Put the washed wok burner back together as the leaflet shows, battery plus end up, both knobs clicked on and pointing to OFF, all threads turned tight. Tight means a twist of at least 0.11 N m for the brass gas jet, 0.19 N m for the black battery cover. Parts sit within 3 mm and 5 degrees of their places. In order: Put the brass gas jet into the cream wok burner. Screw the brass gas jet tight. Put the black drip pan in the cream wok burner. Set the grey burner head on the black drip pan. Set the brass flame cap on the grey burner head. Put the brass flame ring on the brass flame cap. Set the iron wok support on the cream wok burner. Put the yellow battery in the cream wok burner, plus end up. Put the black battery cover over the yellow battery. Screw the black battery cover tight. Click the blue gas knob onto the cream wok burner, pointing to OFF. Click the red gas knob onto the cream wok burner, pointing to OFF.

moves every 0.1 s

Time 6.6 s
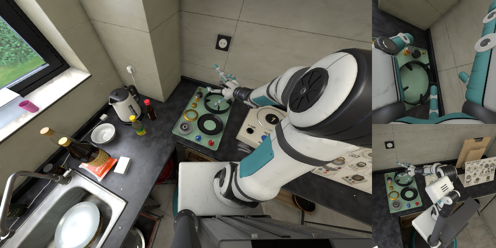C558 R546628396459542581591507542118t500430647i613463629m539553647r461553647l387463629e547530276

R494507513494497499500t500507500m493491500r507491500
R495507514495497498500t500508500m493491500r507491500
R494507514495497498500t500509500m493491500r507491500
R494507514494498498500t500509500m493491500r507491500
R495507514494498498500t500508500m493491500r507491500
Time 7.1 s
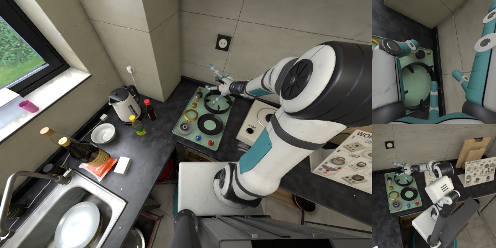C558 R542632404457552574589509546087t500443647i613463629m528539647r472539647l387463629e549532284

R495507514495498497500t500508500m493491500r507491500
R495507514495499497500t500509500m493490500r507490500
R495507513495499497500t500510500m493490500r507490500
R495507513495499497500t500511499m493490499r507490499
R495506514495499496500t500511499m496495499r504495499
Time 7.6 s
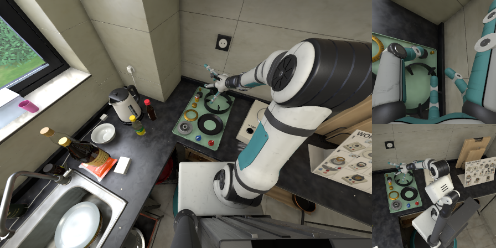C558 R539637411458561567588509547053t500457647i613463629m518525647r482525647l387463629e549534292

R495507514494500496500t500511500m497495500r503495500
R496507514494500495500t500511500m498496500r502496500
R495507513494500495500t500511500m498497500r502497500
R495506512493501494500t500503498i499501501m497496498r503496498l501501501
R495505512493501494500t500511495i497501503m492490495r508490495l503501503
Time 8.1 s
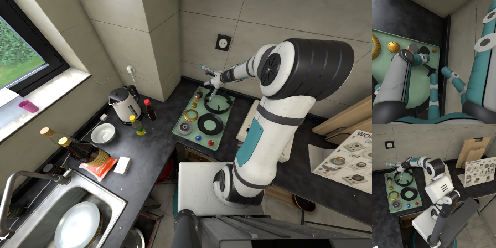C558 R536642419464573558588507546033t500473646i613463629m514519646r486519646l387463629e548537300

R496505511493501494500t500502500i500501500m500500501r500500501l500501500
R495506510494502494500t500502500i499500500m499499500r501499500l501500500
R495506510494502493500t500509496i497501502m496494496r504494496l503501502
R494507511494502493500t500499502i502499498m502503501r498503501l498499498
R494508512494502493500
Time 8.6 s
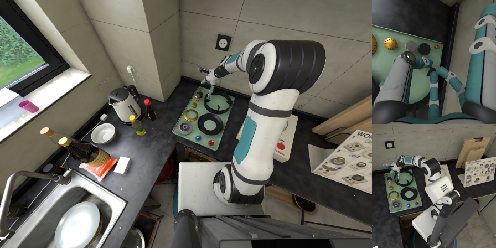C558 R534645425474582550590502544017t500482642i607465634m509513643r491513643l393465634e545541307

R494509512494502494500
R494508512495502494500
R495508511496503494500i503499497l497499497
R496507511497503494500i503499497l497499497
R497506510498502495500
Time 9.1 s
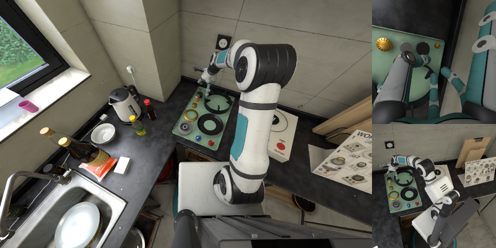C558 R531651432487590542592494539031t500476647i611464631m514519646r486519646l389464631e541547315

R497506509499502495500
R497505507499502496500
R498503506499502496500
R499502505500501497500
R500501504500501498500
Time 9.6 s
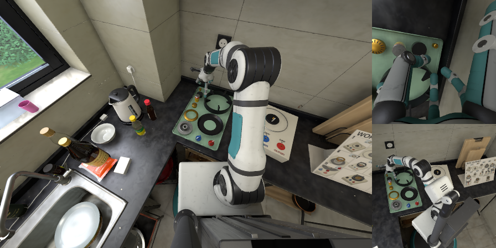C558 R529654436496591541592488537031t500476647i611464631m514519646r486519646l389464631e539551320

R501500502500501499500
hold
hold
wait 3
R501498498
hold
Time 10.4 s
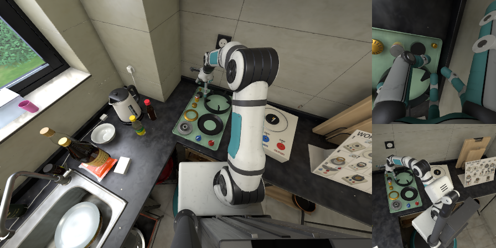C558 R529654437497591541592487536031t500476647i611464631m514519646r486519646l389464631e538551320

hold
hold
R501509510493500499500t500502500i502499498m500499500r500499500l498499498
R500518520487500499500t500506497i500500499m497496498r503496498l500500499
R499525524485500499500t500502500i501499498m499499500r501499500l499500499
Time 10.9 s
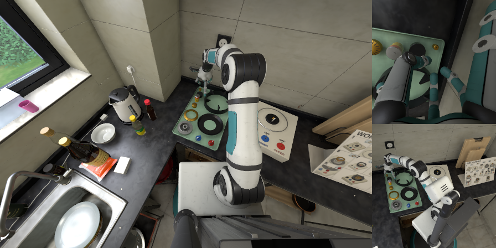C558 R529660442498596529592491537025t500480645i610464632m512517646r488517646l390464631e538558328

R499524522486500499500i502499498l498499498
R499525518488500499500m501501501l497499498
R499528515490500499500l497499497
R500530513492500499500i502500498
R500531509495500500500
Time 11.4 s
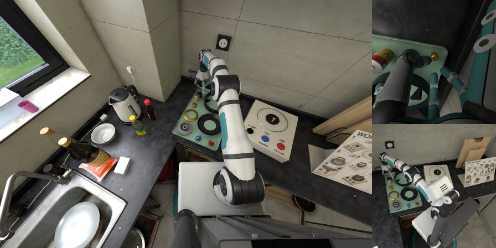C559 R529674450500600509592497539027t500478647i613463629m513518646r487518646l388463629e537588345

R501528504498500500500
R501521501i502499498
R501515499
R501508499i502499498
R501502499i502500498
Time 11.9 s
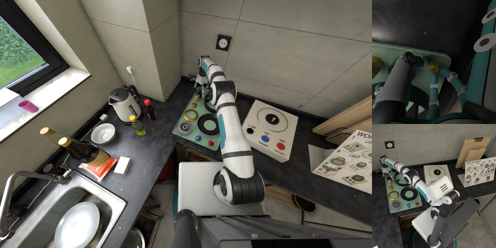C558 R529685451499600508592498539027t500478647i613462629m513518646r487518646l387463629e536597348

hold
Ri502501499
Rt500502500i500502500m499499500r500499500
Rt500505500m497496500r502496500
Rt500505500r503496500
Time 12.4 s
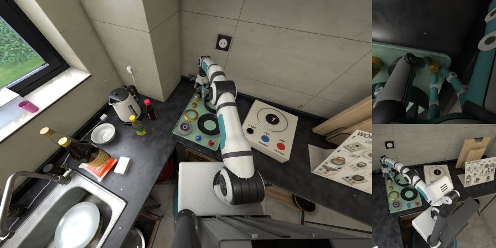C558 R528685451499600508592498539022t500482647i613462628m511516647r488516647l387463629e536597348

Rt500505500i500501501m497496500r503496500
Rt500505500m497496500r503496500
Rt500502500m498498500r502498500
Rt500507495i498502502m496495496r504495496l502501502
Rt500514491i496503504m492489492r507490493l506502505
